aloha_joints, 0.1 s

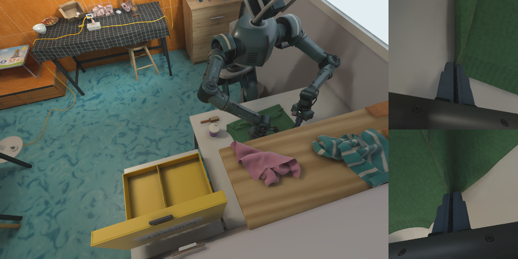R joints 96 42 -112 89 90 -68 -43, 529 -235 817, 11 0 -99, 99 0 11, 3. L joints 72 29 -83 97 58 -84 -21, 511 90 805, 30 0 -95, -95 0 -30, 3. Torso joints 320. Base. Camera 783 -693 1730, -47 18 -86, 40 91 -3
[1.249, 0.499, -1.448, 1.699, 1.006, -1.463, -0.371, 0.02, 1.675, 0.741, -1.951, 1.562, 1.565, -1.188, -0.748, 0.03, 0.320, 0.000, 0.000, 0.000]

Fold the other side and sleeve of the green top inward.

[1.230, 0.535, -1.478, 1.819, 0.885, -1.454, -0.273, 0.00, 1.696, 0.795, -1.978, 1.680, 1.511, -1.158, -0.672, 0.00, 0.320, 0.000, 0.000, 0.000]
